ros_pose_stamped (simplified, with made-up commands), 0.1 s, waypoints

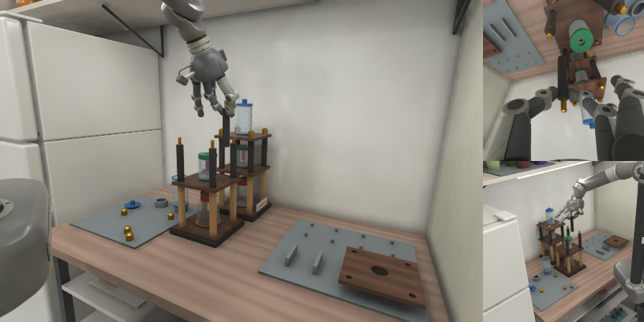R 608 274 397, 49 12 -86, -13 99 6, 15, tips 0 -21 175, 30 95 176, 0 17 177, -30 99 175. Base. Camera 187 -419 417, 56 80 -21, 82 -57 2
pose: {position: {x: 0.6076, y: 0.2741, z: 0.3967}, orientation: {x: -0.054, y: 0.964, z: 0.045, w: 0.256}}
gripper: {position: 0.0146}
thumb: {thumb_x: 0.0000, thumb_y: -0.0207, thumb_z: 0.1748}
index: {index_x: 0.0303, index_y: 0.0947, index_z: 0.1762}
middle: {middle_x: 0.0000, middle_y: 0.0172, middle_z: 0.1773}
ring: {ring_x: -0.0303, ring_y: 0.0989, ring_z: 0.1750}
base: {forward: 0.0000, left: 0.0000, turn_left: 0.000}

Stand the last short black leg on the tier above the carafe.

pose: {position: {x: 0.5975, y: 0.3297, z: 0.3967}, orientation: {x: -0.042, y: 0.965, z: 0.045, w: 0.256}}
gripper: {position: 0.0008}
thumb: {thumb_x: 0.0000, thumb_y: 0.0057, thumb_z: 0.1618}
index: {index_x: 0.0303, index_y: 0.0946, index_z: 0.1762}
middle: {middle_x: 0.0000, middle_y: -0.0238, middle_z: 0.1534}
ring: {ring_x: -0.0303, ring_y: 0.0985, ring_z: 0.1752}
